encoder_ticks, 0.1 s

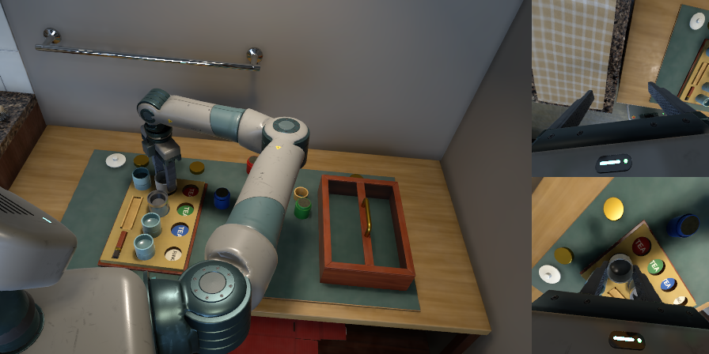R joints 83 36 -90 91 -96 86 -57, 654 -210 67, 0 0 -100, -92 -38 0, 56. L joints 99 42 -83 90 -83 103 -131, 648 275 280, 0 0 -100, 0 -100 0, 128. Torso joints 688. Base. Camera -227 -185 1015, 64 -24 -73, -27 -96 8
2992,2461,1019,3087,956,3023,1398,56,3176,2525,1105,3075,1102,3221,563,128,688,0,0,2048

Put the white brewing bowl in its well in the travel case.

2980,2458,1015,3082,946,3012,1397,46,3176,2526,1105,3075,1102,3221,563,128,688,0,0,2048
